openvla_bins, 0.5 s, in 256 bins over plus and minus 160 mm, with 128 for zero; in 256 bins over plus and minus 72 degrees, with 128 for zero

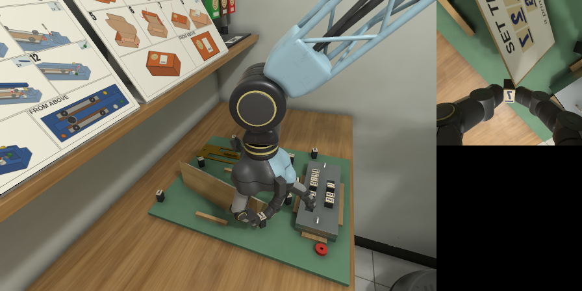R 95 151 511, 12 81 58, 90 -33 28, 9, tips 0 -18 176, 30 108 169, 0 15 178, -30 108 169. Camera 511, -8 -82 -56

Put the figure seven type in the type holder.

206 104 149 123 80 95 0 128 128 128 128 120 132 128 128 128 128 121 132
